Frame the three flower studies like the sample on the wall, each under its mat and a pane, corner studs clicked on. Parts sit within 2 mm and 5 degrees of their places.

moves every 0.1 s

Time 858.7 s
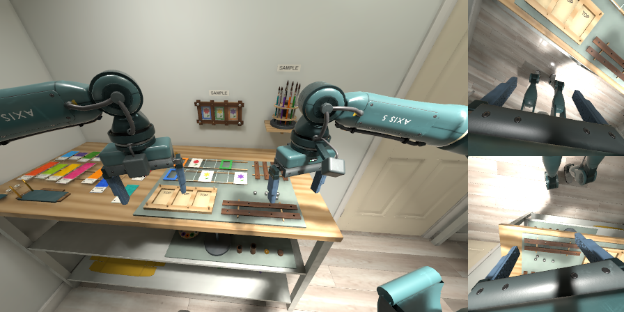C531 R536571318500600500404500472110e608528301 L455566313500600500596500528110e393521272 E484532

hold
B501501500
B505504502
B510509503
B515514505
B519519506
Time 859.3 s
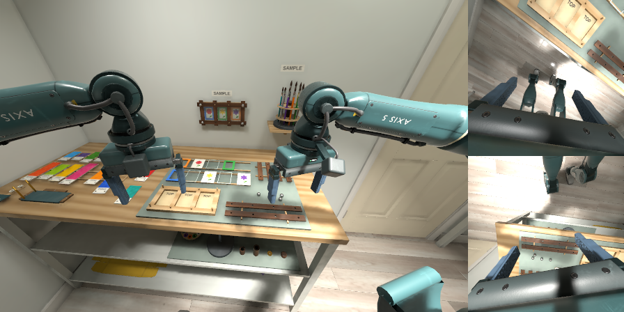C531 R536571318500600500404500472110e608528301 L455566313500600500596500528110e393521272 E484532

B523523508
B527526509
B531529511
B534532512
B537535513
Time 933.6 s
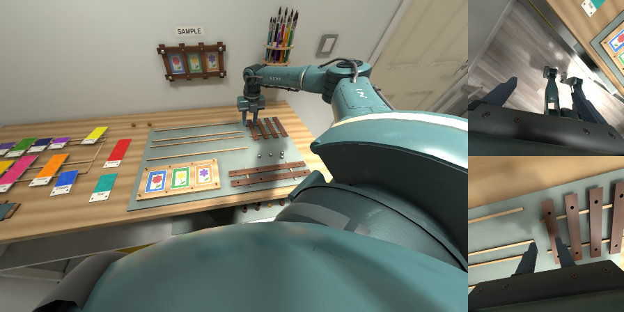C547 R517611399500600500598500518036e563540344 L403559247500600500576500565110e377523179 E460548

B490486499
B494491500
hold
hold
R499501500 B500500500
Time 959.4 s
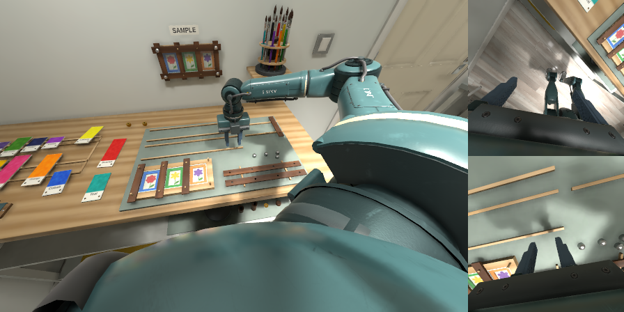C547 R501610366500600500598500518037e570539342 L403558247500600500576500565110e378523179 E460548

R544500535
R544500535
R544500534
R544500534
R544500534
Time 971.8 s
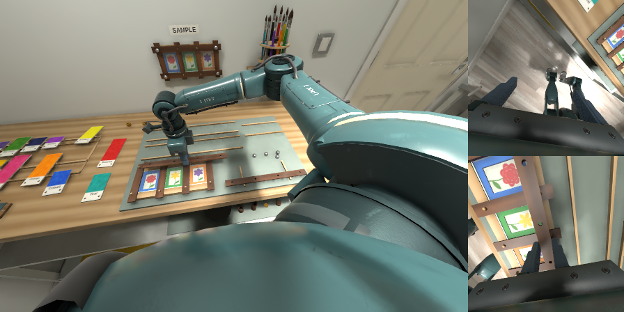C547 R454609342500600499483501599023e529538348 L403558247500600500576500565110e378523179 E460548

R462502501
R474504501
R487504501
hold
R500500500
hold
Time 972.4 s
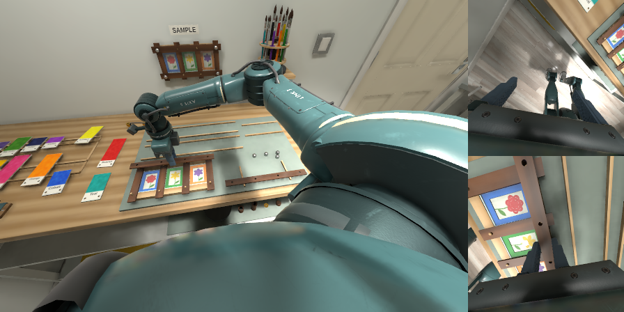C547 R444611342500600500483500599023e517540345 L403558247500600500576500565110e378523179 E460548

hold
R501502501500499500500
R501504502
R501506502
R500506501
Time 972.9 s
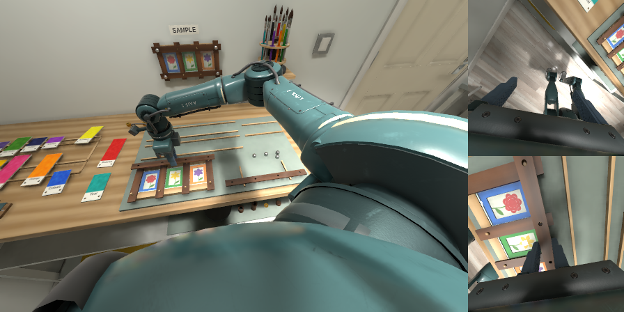C547 R444612343500600500482500598023e517541345 L403558247500600500576500565110e378523179 E460548

R500507500
R500508500
R500506500
R500504500500500500511
hold
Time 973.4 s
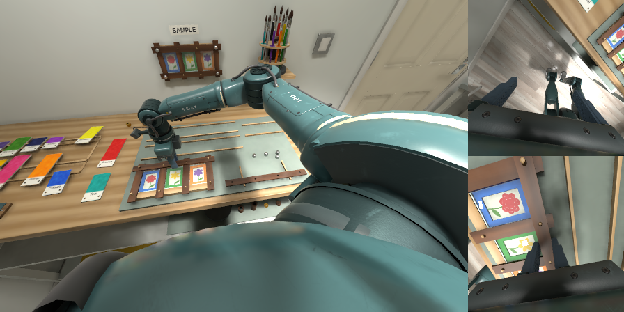C547 R444615342500600500482500598027e517542345 L403558247500600500576500565110e378523179 E460548

hold
hold
hold
hold
R505492499
R512485498
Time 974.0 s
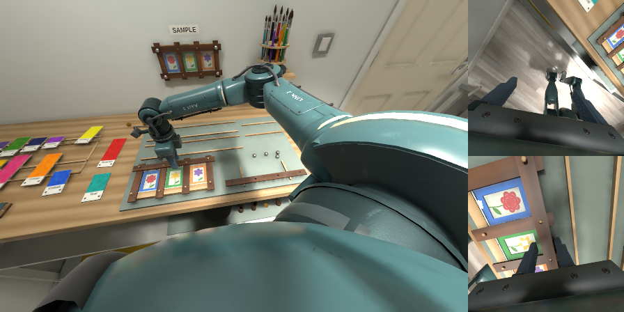C548 R446613342500600500482500598034e518542345 L403558247500600500576500565110e378523179 E460548

R527485496500500500503
R541491494
R551497493
R554499492e550494504
R555501491e552494501
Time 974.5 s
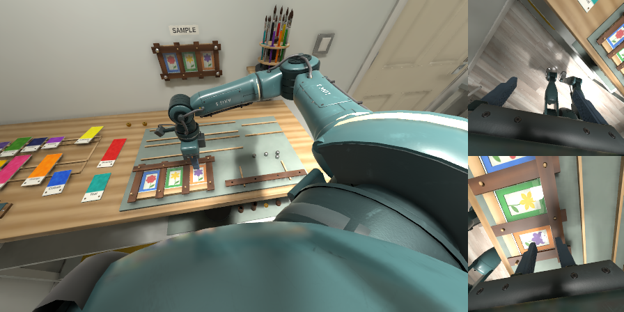C548 R469610339499600500482500598037e538539348 L403558247500600500576500565110e378523179 E460548

R556501491
R556501491
R556500492
R556501492
R556501492
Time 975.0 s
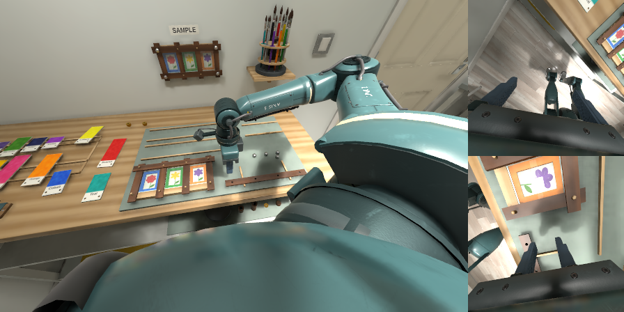C547 R498610334499600500482500598037e567538343 L403558247500600500576500565110e378523179 E460548

R556501491
R556500491
R555500491
R551502492
R539507494
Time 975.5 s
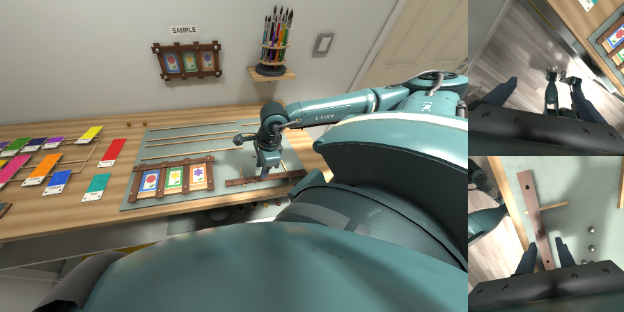C547 R525610330499600500482500598037e596539324 L403558247500600500576500565110e378523179 E460548

R524511496
R511509499
hold
hold
hold
R498504499
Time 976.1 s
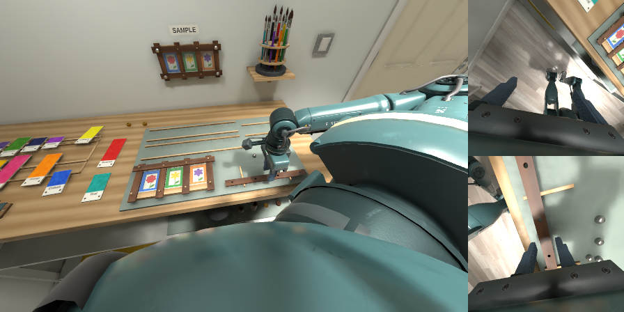C547 R530613329500600500482500598037e601539318 L403558247500600500576500565110e378523179 E460548

R497507498
R497509499
R499508500
R500506500
R500503500
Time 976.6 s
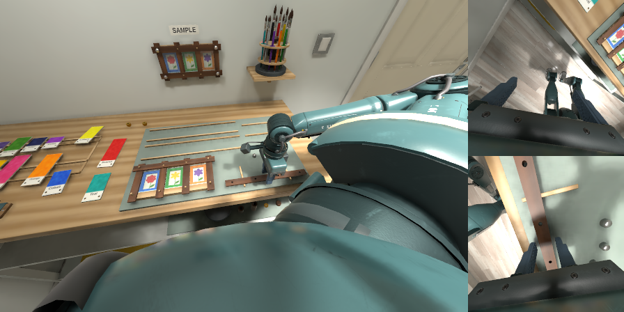C547 R529617328500600500482500598037e600539320 L403558247500600500576500565110e378523179 E460548

hold
hold
R500500500500500500482
hold
hold
hold
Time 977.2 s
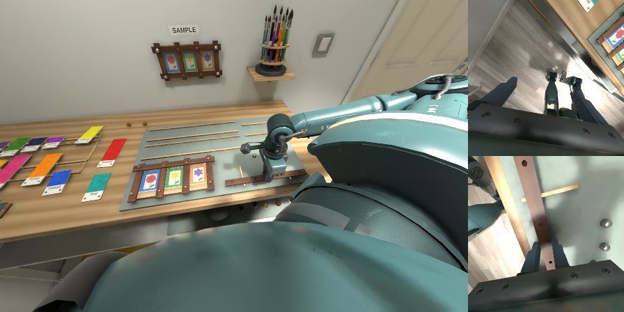C547 R529617329500600500482500598023e599539321 L403558247500600500576500565110e378523179 E460548

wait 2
R499499500500500500495
R497492499
R492484498
R479481497
R465483495
